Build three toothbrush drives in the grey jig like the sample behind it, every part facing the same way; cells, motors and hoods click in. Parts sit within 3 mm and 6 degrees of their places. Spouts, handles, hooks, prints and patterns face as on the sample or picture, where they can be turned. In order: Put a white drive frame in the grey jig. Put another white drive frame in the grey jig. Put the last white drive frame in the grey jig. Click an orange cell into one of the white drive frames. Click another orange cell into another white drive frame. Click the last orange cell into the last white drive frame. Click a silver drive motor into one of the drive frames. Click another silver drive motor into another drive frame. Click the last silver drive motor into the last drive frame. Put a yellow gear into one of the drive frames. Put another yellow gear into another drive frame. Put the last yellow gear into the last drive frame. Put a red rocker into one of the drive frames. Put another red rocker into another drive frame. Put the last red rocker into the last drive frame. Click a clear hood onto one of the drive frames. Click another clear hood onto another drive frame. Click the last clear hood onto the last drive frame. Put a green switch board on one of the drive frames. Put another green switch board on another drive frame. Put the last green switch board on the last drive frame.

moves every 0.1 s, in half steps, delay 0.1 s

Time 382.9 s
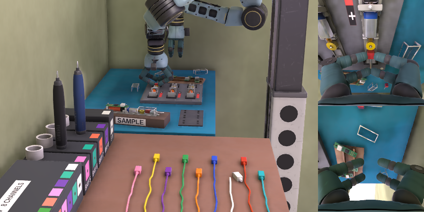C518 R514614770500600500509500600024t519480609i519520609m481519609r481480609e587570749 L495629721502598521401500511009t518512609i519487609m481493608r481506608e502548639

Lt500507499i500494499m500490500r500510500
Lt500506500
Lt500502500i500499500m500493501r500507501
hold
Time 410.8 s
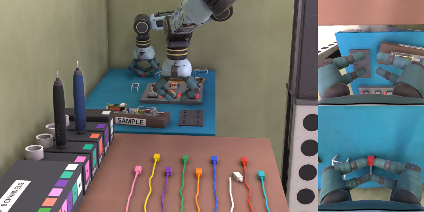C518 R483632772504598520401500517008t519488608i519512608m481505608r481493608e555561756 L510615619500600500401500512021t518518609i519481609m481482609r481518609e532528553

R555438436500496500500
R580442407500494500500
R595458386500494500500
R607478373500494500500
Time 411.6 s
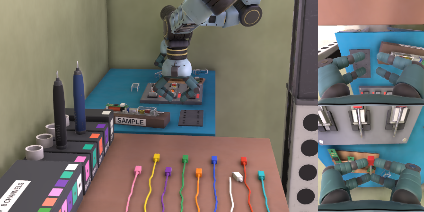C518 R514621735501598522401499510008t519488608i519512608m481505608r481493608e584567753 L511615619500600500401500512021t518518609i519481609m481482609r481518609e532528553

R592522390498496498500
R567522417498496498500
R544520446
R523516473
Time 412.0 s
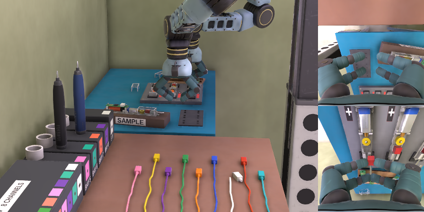C518 R526624720501598521400499508008t519488608i519512608m481505608r481493608e590568748 L511615619500600500401500512021t518518609i519481609m481482609r481518609e532528553

R510512490
R504508498
hold
hold
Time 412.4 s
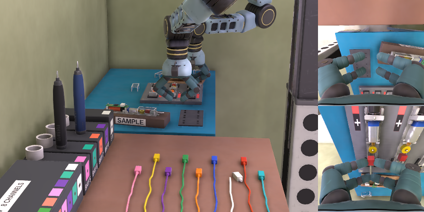C518 R528626717501598521400500507008t519488608i519512608m481505608r481493608e592568747 L511615619500600500401500512021t518518609i519481609m481482609r481518609e532528553

R500504502
hold
hold
R502502500
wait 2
R500502502
R496502504500498500500
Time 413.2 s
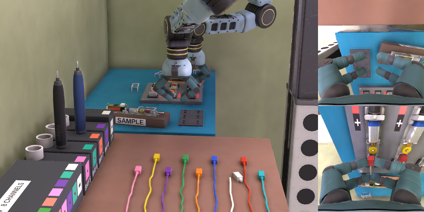C518 R528626717501598521400500507008t519488608i519512608m481505608r481493608e592568747 L511615619500600500401500512021t518518609i519481609m481482609r481518609e532528553

R496504504
hold
R500508502
R500510500
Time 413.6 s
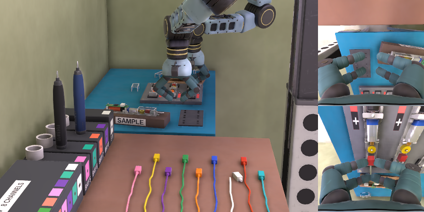C518 R528627718501598521400500507008t519488608i519512608m481505608r481493608e591568747 L511615619500600500401500512021t518518609i519481609m481482609r481518609e532528553

R500512502
R500512502
R500512502
R502512502
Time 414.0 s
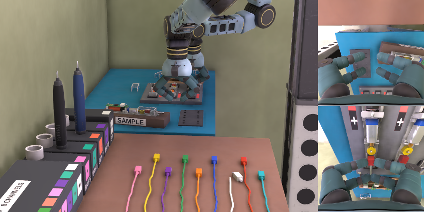C518 R527628718501598521400500507008t519488608i519512608m481505608r481493608e591568747 L511615619500600500401500512021t518518609i519481609m481482609r481518609e532528553

hold
R502506500
hold
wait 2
Rt500502499i500498499m500498499r500502499
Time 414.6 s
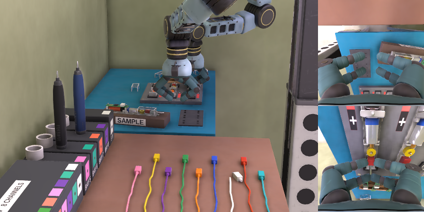C518 R527630718501598521400500507008t519488608i519512608m481505608r481493608e591568747 L511615619500600500401500512021t518518609i519481609m481482609r481518609e532528553

Rt500501500i500500499m500500501r500500501
Rt500498500i500502500m500502500r500498500
Rt500495500i500504500m500504500r500496500
Rt500493500i500506500m500511499r500491499
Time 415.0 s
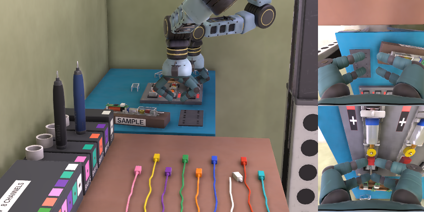C518 R528630718501598521400500507013t519486608i519515609m481507609r481491609e591568747 L511615619500600500401500512021t518518609i519481609m481482609r481518609e532528553

Rm500510500r500491500
Rt500499500i500502500m500508500
hold
hold
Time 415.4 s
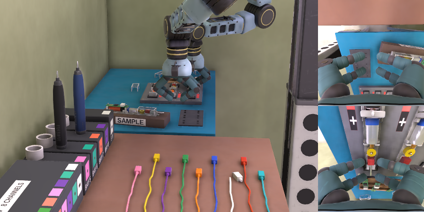C518 R527630718501598521400500507021t519482608i519519609m481517609r481483609e591568747 L511615619500600500401500512021t518518609i519481609m481482609r481518609e532528553

hold
R498492506t500494500i500505500m500507500r500494500
R493480514498504500500
R482458537496510500500
R467442563492516500500
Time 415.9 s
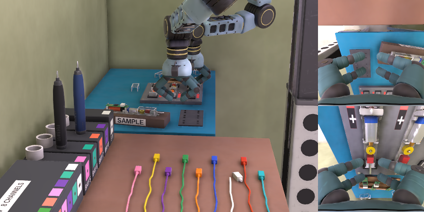C518 R527628719501598521400500507028t519478608i519522609m481522609r481478609e591568747 L511615619500600500401500512021t518518609i519481609m481482609r481518609e532528553

R450442594490524502500
R437456615488530502500
R429478629486534503500
R425494633486534505500
